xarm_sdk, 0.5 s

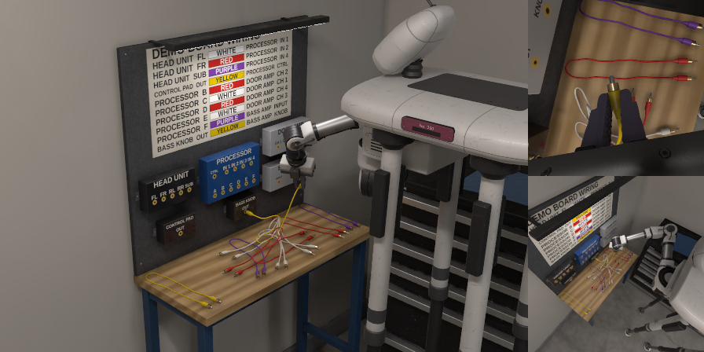R 694 -178 186, 20 -38 -90, -89 -45 -1, 11. Camera -781 1483 1117, 65 -66 -38, -71 -71 0
arm.set_servo_cartesian([694.3, -178.3, 186.0, -179.6, -25.6, -63.3])
arm.set_gripper_position(88)

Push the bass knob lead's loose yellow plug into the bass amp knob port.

arm.set_servo_cartesian([736.5, -210.4, 220.0, -179.3, -27.3, -20.0])
arm.set_gripper_position(2)
